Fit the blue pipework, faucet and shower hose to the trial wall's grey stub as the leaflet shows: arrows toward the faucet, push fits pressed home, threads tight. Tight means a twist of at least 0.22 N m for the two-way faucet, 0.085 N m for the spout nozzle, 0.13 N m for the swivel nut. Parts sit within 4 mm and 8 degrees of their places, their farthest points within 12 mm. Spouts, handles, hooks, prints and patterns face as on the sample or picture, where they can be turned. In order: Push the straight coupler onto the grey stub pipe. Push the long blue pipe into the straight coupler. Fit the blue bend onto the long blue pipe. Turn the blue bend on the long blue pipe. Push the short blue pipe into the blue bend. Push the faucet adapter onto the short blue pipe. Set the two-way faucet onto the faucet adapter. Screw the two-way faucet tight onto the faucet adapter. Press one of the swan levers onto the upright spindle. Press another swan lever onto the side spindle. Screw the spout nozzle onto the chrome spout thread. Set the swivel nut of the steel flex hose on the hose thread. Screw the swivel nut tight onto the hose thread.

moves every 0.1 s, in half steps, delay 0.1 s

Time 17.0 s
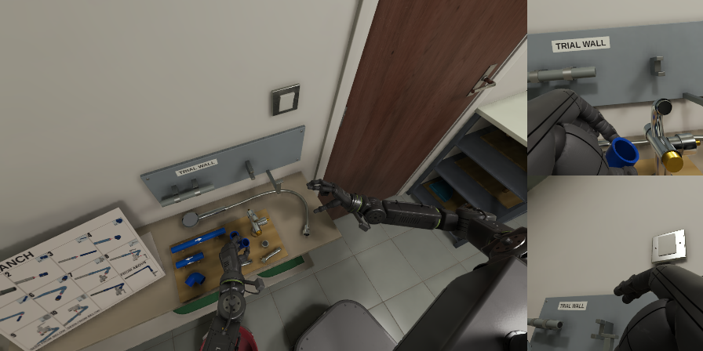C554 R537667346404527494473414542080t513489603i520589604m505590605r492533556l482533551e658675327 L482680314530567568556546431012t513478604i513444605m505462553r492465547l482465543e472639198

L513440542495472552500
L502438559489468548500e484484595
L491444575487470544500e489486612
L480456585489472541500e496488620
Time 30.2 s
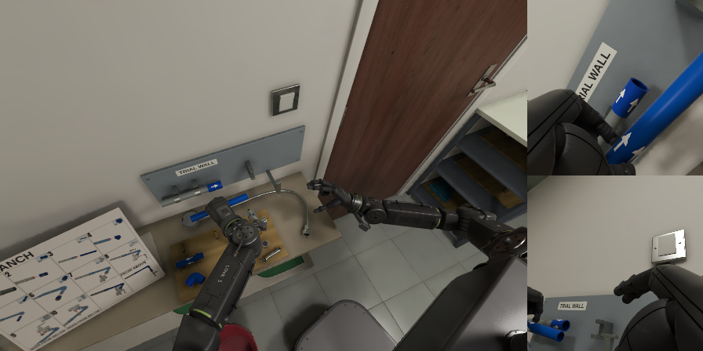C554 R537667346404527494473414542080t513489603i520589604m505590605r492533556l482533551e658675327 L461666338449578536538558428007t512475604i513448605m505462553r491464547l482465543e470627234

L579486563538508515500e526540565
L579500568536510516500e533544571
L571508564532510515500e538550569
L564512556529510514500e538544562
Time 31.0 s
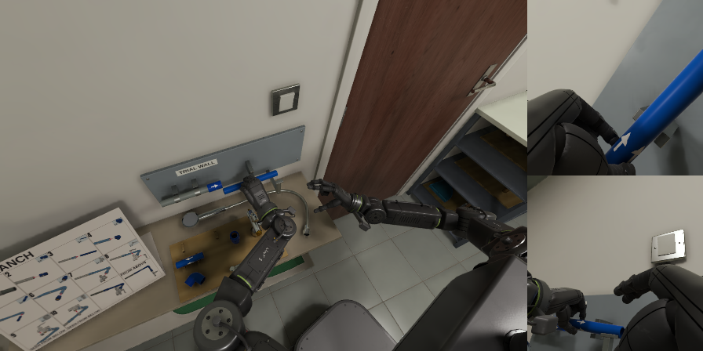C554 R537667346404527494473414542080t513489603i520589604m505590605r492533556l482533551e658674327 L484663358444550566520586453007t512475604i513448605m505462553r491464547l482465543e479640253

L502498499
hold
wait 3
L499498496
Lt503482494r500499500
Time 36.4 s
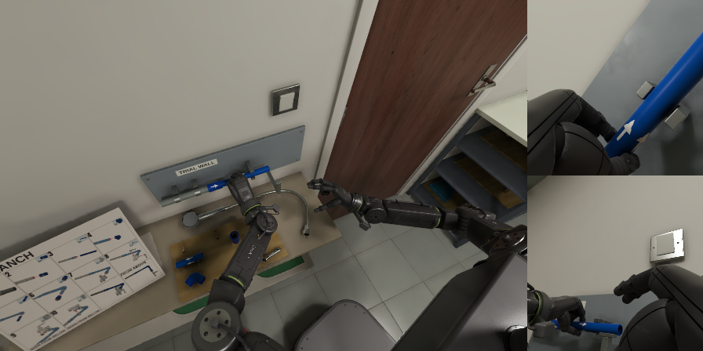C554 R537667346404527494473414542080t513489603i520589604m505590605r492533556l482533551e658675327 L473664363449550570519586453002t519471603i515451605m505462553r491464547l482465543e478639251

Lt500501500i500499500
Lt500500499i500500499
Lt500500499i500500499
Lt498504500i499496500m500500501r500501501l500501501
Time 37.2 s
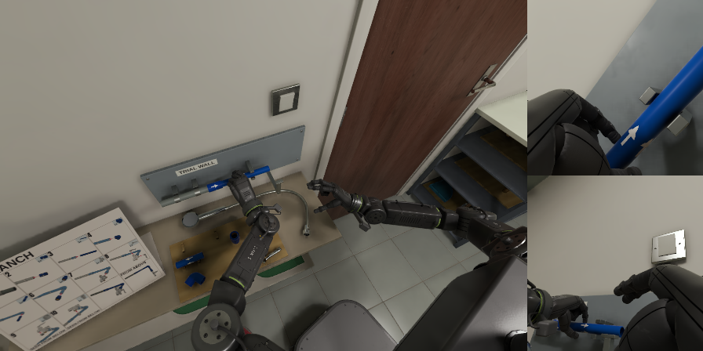C554 R537667346404527494473414542080t513489603i520589604m505590605r492533556l482533551e658674327 L474663362449549570520586454018t515482604i513439605m505463558r491465551l481466546e478639252

L505494491l501501503
L510490483498502501500r500501503
L510488472t499503500i500497500
L506494455493508503500t499505500i500496500r500500502l500500501e477484460
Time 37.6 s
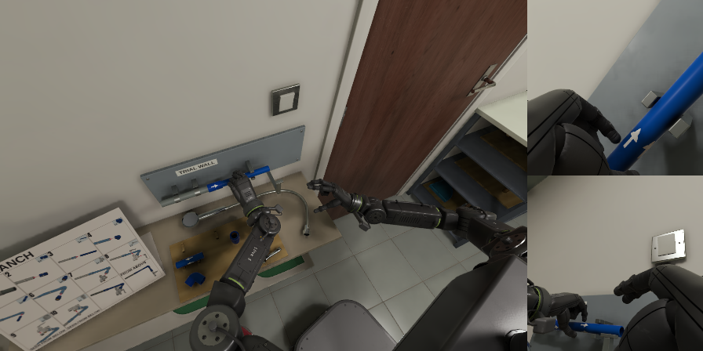C554 R537667346404527494473414542080t513489603i520589604m505590605r492533556l482533551e658674327 L475663361449550570520586453019t513482605i513439605m505463562r492466554l482467549e478639251

L495504439488514503500i500496500r500500501e469476439
L479516420480522504500e462466416
L466528406474528504500t500501500
L459536398467532504500
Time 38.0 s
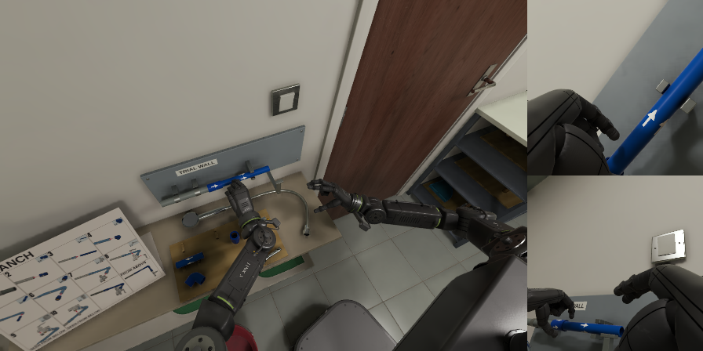C554 R537667346404527494473414542080t513489603i520589604m505590605r492533556l482533551e658674327 L473664350454555570513582445025t512487605i513435605m505463562r492466555l482467550e473635241

L458542394465534505500
L456544395465534505500
L455546393465534505500
L454546396465536505500
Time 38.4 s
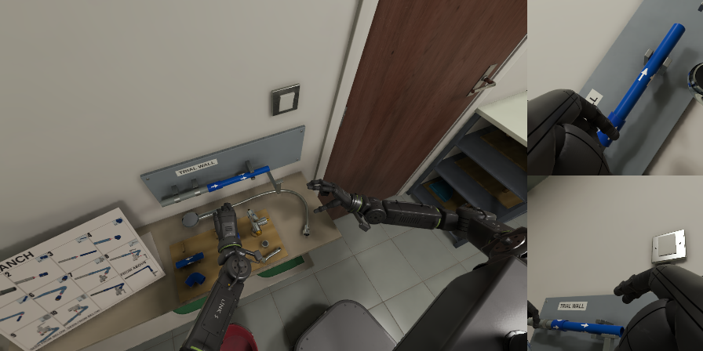C554 R537667346404527494473414542080t513489603i520589604m505590605r492533556l482533551e658675327 L466672332466567566497569428026t512487605i513434605m505463562r492466555l482467550e468630220

L453548398465536505500
L453550398464536506500
L450552397462534507500
L449552395462532507500
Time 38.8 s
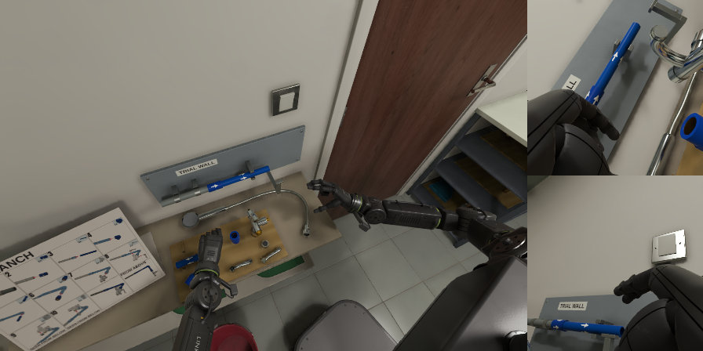C554 R537667346404527494473414542080t513489603i520589604m505590605r492533556l482533551e658675327 L458681314477579557478553418026t513487605i513434605m505463562r492466555l482467550e469631203

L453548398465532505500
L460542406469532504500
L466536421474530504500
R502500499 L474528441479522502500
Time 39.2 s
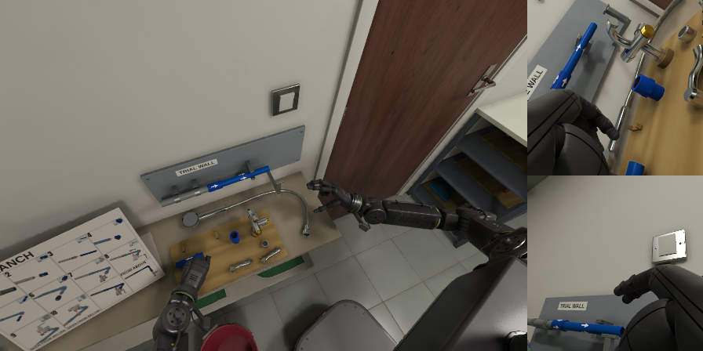C554 R537667346404527494473414542080t513489603i520589604m505590605r492533556l482533551e658675327 L450690296483589543460534415026t512487605i513434605m505463562r492466555l482467550e472635194

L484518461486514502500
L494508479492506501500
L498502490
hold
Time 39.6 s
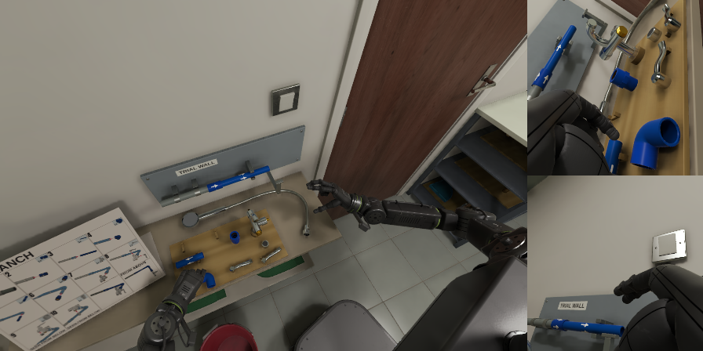C554 R537667346404527494473414542080t513489603i520589604m505590605r492533556l482533551e658675327 L447693289486592537453527416026t512487605i513434605m505463562r492466555l482467550e473635193

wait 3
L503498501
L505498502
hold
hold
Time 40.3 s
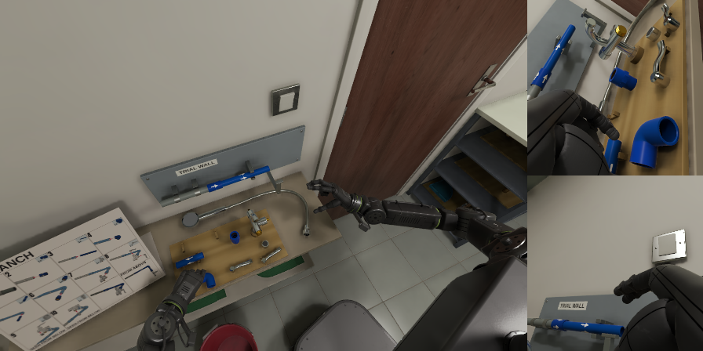C554 R537667346404527494473414542080t513489603i520589604m505590605r492533556l482533551e658675327 L447693289486592537453526416026t512487605i513434605m505463562r492466555l482467550e473635193

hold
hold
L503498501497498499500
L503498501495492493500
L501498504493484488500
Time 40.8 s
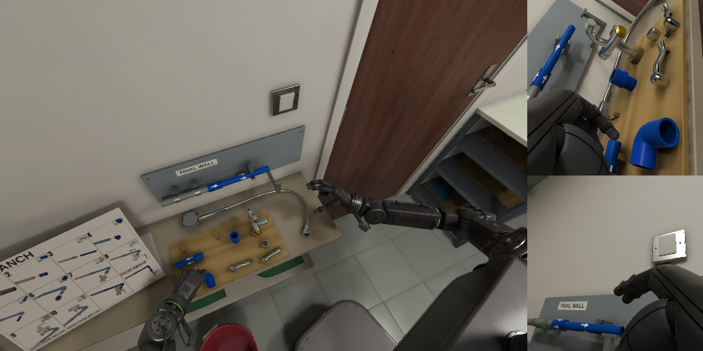C554 R537667346404527494473414542080t513489603i520589604m505590605r492533556l482533551e658675327 L447693289486592537453526416026t512487605i513434605m505463562r492466555l482467550e473635193

L502498506488476481500
L503498507484468476500
L504496509483462473500
L502496510481460469500
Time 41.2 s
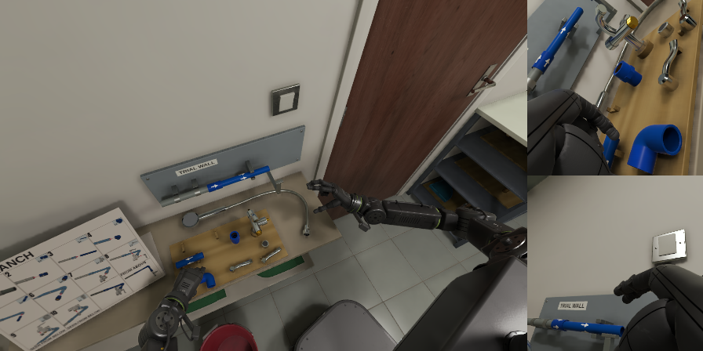C554 R537667346404527494473414542080t513489603i520589604m505590605r492533556l482533551e658675327 L448693290491595529467524409026t512487605i513434605m505463562r492466555l482467550e472634194

L501496508481458469500
L500498506481458469500
L500498506483458468500
L498498505485458467500
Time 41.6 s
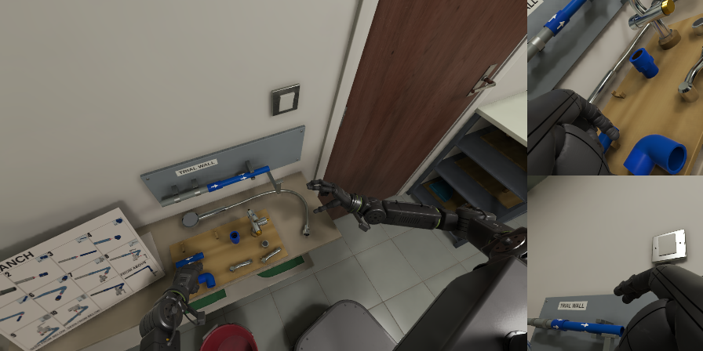C554 R537667346404527494473414542080t513489603i520589604m505590605r492533556l482533551e658675327 L448693291504599517495517402026t512487605i513434605m505463562r492466555l482467550e471632197

L495498504487458467500
L494498502490460470500
L494498502491466473500
L498498501494476479500
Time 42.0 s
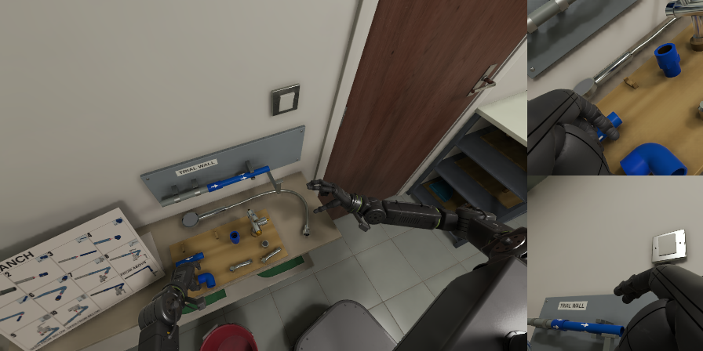C554 R537667346404527494473414542080t513489603i520589604m505590605r492533556l482533551e658675327 L447693292520597511523506403026t512487605i513434605m505463562r492466555l482467550e470631199

L498498501495484487500e496486512
L500498500497490493500
hold
hold
